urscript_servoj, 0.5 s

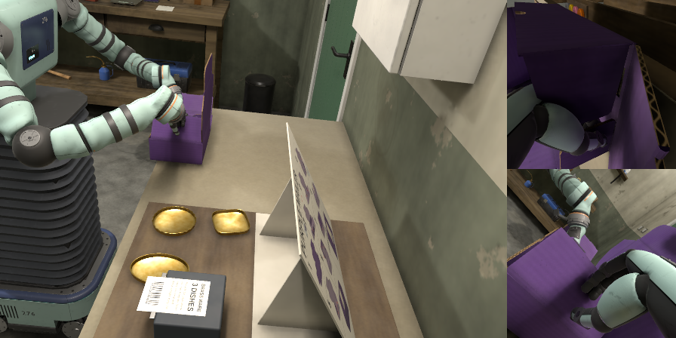R joints 48 43 -26 90 122 -81 -34, 523 -113 125, 9 34 -94, 3 94 34, 21, tips 13 22 104, 17 56 105, 3 55 105. L joints 35 41 -40 108 47 -53 -29, 534 109 23, 71 11 -69, -10 99 6, 0, tips 10 -31 105, 17 -41 105, 3 -41 105. Torso joints 228. Base. Camera 718 -1155 657, 3 85 -53, 99 3 10
servoj([0.8394, 0.7455, -0.4554, 1.5686, 2.1330, -1.4185, -0.5858]) # right
rq_move(190) # right
set_thumb([0.013, 0.022, 0.104]) # right
set_index([0.017, 0.056, 0.105]) # right
set_middle([0.003, 0.055, 0.105]) # right
servoj([0.6081, 0.7070, -0.7055, 1.8834, 0.8128, -0.9304, -0.5136]) # left
rq_move(255) # left
set_thumb([0.010, -0.031, 0.105]) # left
set_index([0.017, -0.041, 0.105]) # left
set_middle([0.003, -0.041, 0.105]) # left
set_torso([0.228])
set_base([0.000, 0.000, 0.0000])

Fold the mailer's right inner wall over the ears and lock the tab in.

servoj([1.0660, 0.7175, -0.7532, 1.5629, 1.8865, -1.5472, -0.2699]) # right
rq_move(184) # right
set_index([0.018, 0.058, 0.106]) # right
set_middle([0.003, 0.057, 0.104]) # right
servoj([0.5971, 0.7003, -0.7091, 1.8632, 0.7859, -0.8986, -0.5345]) # left
set_thumb([0.014, -0.049, 0.098]) # left
set_index([0.016, -0.032, 0.101]) # left
set_middle([0.004, -0.037, 0.102]) # left
